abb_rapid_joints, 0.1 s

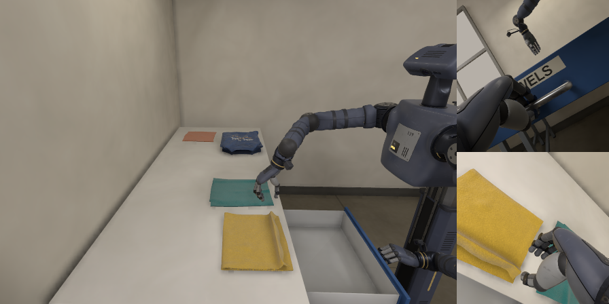R joints 81 14 -90 77 59 -76 69, 610 -5 920, -21 1 -98, 98 -3 -21, 40, tips 15 19 124, 21 74 125, 4 74 125, -12 74 122, -27 77 109. L joints -1 29 -110 83 -93 -102 129, 167 94 684, 77 -17 -62, -62 5 -79, 0, tips 16 -43 122, 22 -53 124, 4 -47 122, -12 -48 120, -28 -57 109. Torso joints 709. Base. Camera 777 900 1487, 0 -93 -38, -100 0 0
T_ROB_R: MoveAbsJ [81.2,14.0,-90.2,77.2,59.0,-76.0,69.0], vmax, fine, tool0;
T_ROB_R: g_MoveTo 39.7;
T_ROB_R: Set_thumb [15.1,19.3,124.4];
T_ROB_R: Set_index [21.0,74.0,125.5];
T_ROB_R: Set_middle [4.2,74.0,125.1];
T_ROB_R: Set_ring [-12.2,74.4,122.0];
T_ROB_R: Set_little [-27.3,76.9,109.0];
T_ROB_L: MoveAbsJ [-0.5,29.0,-110.0,82.7,-92.8,-101.7,128.8], vmax, fine, tool0;
T_ROB_L: g_MoveTo 0.0;
T_ROB_L: Set_thumb [15.6,-42.8,121.6];
T_ROB_L: Set_index [21.7,-52.8,123.9];
T_ROB_L: Set_middle [3.8,-47.4,122.0];
T_ROB_L: Set_ring [-12.4,-48.5,119.8];
T_ROB_L: Set_little [-28.5,-56.7,109.5];
Set_torso [708.8];
Set_base [0.0,0.0,0.0];

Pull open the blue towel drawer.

T_ROB_R: MoveAbsJ [81.1,14.2,-90.3,77.4,58.8,-75.9,69.1], vmax, fine, tool0;
T_ROB_R: g_MoveTo 39.9;
T_ROB_R: Set_thumb [15.2,19.1,124.4];
T_ROB_R: Set_index [21.0,74.1,125.4];
T_ROB_R: Set_middle [4.2,74.1,125.1];
T_ROB_R: Set_ring [-12.2,74.5,121.9];
T_ROB_R: Set_little [-27.3,77.1,109.0];
T_ROB_L: MoveAbsJ [-1.7,28.8,-109.6,82.5,-94.0,-102.2,128.7], vmax, fine, tool0;
T_ROB_L: Set_thumb [21.4,-77.7,99.9];
T_ROB_L: Set_index [19.3,-33.6,113.8];
T_ROB_L: Set_middle [5.2,-43.2,119.0];
T_ROB_L: Set_ring [-12.0,-46.4,118.8];
T_ROB_L: Set_little [-27.2,-53.8,108.6];
Set_torso [709.9];
Set_base [0.1,0.0,0.0];
